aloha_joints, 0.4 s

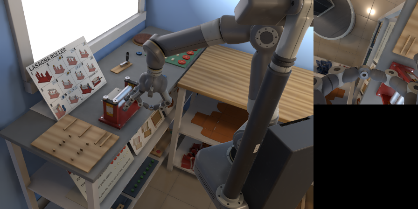R joints -26 4 11 117 -19 68 -39, 399 257 1101, 1 1 -100, 53 85 2, 19, tips 0 -25 158, 30 101 174, 0 18 160, -30 111 168. Torso joints 777. Base. Camera -471 659 1870, 71 -35 -62, -39 -92 8
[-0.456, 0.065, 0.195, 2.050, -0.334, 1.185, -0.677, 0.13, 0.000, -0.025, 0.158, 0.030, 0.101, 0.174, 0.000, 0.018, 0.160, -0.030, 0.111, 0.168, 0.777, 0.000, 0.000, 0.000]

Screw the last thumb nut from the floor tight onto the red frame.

[-0.456, 0.066, 0.195, 2.049, -0.334, 1.187, -0.679, 0.03, 0.000, -0.022, 0.157, 0.030, 0.101, 0.174, 0.000, 0.013, 0.158, -0.030, 0.111, 0.168, 0.777, 0.106, 0.000, 0.000]
